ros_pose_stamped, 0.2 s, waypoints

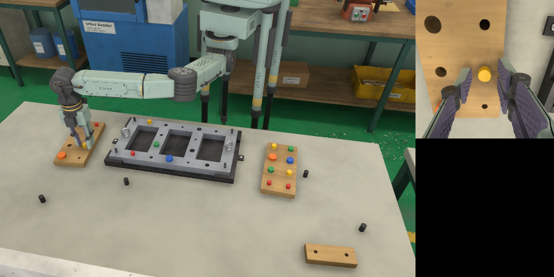R 782 -267 47, 0 0 -100, -39 92 0, 33. Base. Camera 1337 519 806, -67 -35 -66, -47 88 1
pose: {position: {x: 0.7818, y: -0.2673, z: 0.0467}, orientation: {x: -0.198, y: 0.980, z: 0.001, w: 0.000}}
gripper: {position: 0.0332}
base: {forward: 0.0000, left: 0.0000, turn_left: 0.000}

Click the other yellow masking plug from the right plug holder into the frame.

pose: {position: {x: 0.7823, y: -0.2671, z: 0.0424}, orientation: {x: -0.200, y: 0.980, z: -0.001, w: 0.001}}
gripper: {position: 0.0002}
base: {forward: 0.0003, left: 0.0008, turn_left: 0.000}
